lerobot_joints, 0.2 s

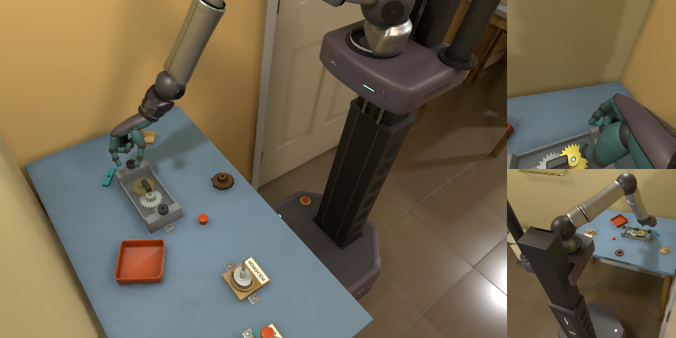R joints 37 76 8 78 -48 -19 61, 641 -241 111, 28 37 -88, 79 -61 0, 19, tips 15 23 124, 15 70 126, 6 43 74, -10 40 66, -21 39 59. Torso joints 880. Base. Camera 834 506 899, -43 -51 -74, -80 59 6
{"j1.pos": 37.2, "j2.pos": 76.1, "j3.pos": 8.3, "j4.pos": 77.7, "j5.pos": -48.1, "j6.pos": -19.2, "j7.pos": 60.5, "grip.pos": 20, "thumb_x.pos": 14.7, "thumb_y.pos": 22.7, "thumb_z.pos": 124.2, "index_x.pos": 15.0, "index_y.pos": 70.5, "index_z.pos": 125.7, "middle_x.pos": 6.4, "middle_y.pos": 43.4, "middle_z.pos": 74.0, "ring_x.pos": -10.2, "ring_y.pos": 40.2, "ring_z.pos": 65.9, "little_x.pos": -21.3, "little_y.pos": 39.4, "little_z.pos": 59.2, "t1.pos": 879.9, "forward.pos": 0.0, "left.pos": 0.0, "turn_left.pos": 0.0}

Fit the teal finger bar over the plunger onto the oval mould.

{"j1.pos": 46.2, "j2.pos": 81.7, "j3.pos": 17.9, "j4.pos": 67.6, "j5.pos": -65.4, "j6.pos": -12.0, "j7.pos": 68.6, "grip.pos": 20, "thumb_x.pos": 14.8, "thumb_y.pos": 22.7, "thumb_z.pos": 124.2, "index_x.pos": 14.9, "index_y.pos": 70.6, "index_z.pos": 125.7, "middle_x.pos": 6.3, "middle_y.pos": 43.7, "middle_z.pos": 73.7, "ring_x.pos": -10.4, "ring_y.pos": 39.8, "ring_z.pos": 65.1, "little_x.pos": -20.9, "little_y.pos": 39.5, "little_z.pos": 59.3, "t1.pos": 879.8, "forward.pos": -0.2, "left.pos": 0.0, "turn_left.pos": 0.0}
